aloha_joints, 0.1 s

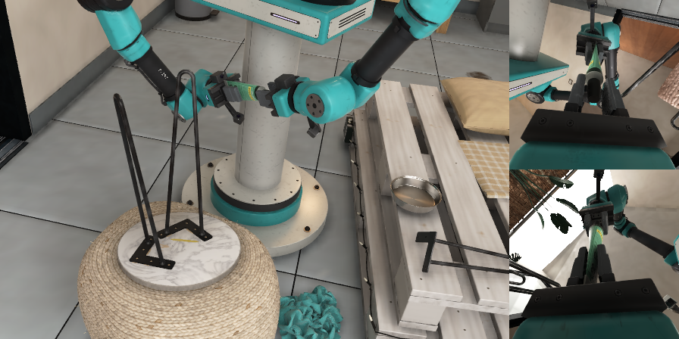R joints 4 105 104 100 98 161, 311 113 632, 29 88 37, -95 21 25, 14. L joints 43 62 130 -144 -40 -168, 338 213 674, -23 -91 -35, 96 -16 -23, 29. Camera 1239 767 1221, -68 -43 -59, -58 81 9
[0.745, 1.074, 2.263, -2.520, -0.707, -2.925, 0.31, 0.078, 1.836, 1.813, 1.745, 1.713, 2.802, 0.15]

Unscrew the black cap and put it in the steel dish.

[0.744, 1.074, 2.263, -2.520, -0.707, -2.925, 0.24, 0.077, 1.836, 1.813, 1.745, 1.715, 2.802, 0.12]
